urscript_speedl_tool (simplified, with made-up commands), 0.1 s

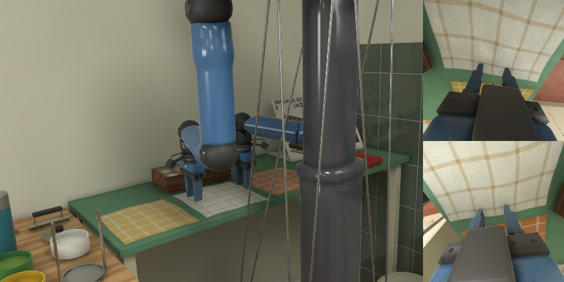R 90 506 1494, -1 100 0, -50 -1 87, 45. L -87 504 1392, 0 100 1, 50 1 -86, 45. Base. Camera 537, -1 22 97, 100 6 0

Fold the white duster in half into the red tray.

right: speedl(in_tool([-0.004, -0.001, 0.027, 0.00, 0.00, 0.00]), a=5)
right: rq_move(133)
left: speedl(in_tool([-0.001, 0.000, 0.028, 0.00, 0.00, 0.04]), a=5)
left: rq_move(133)
set_base([0.000, 0.000, 0.00])
